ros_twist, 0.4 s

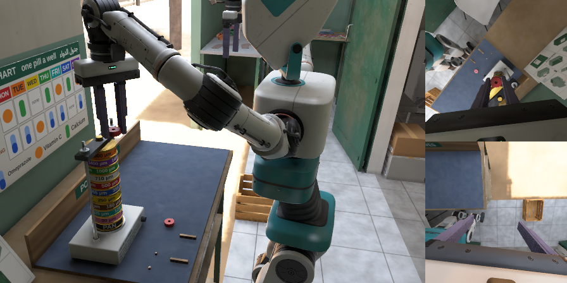R 373 -415 1279, 0 0 -100, 0 -100 0, 128. L 399 421 1251, -1 0 -100, 51 86 -1, 31. Base. Camera -65 1078 1596, 29 -86 -43, -94 -33 3

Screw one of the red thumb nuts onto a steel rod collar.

right_twist: {linear: {x: 0.000, y: 0.000, z: 0.000}, angular: {x: 0.00, y: 0.00, z: 0.00}}
right_gripper: {position: 0.128}
left_twist: {linear: {x: 0.138, y: 0.062, z: -0.010}, angular: {x: 0.00, y: 0.01, z: 0.37}}
left_gripper: {position: 0.000}
cmd_vel: {linear: {x: 0.000, y: 0.000}, angular: {z: 0.000}}
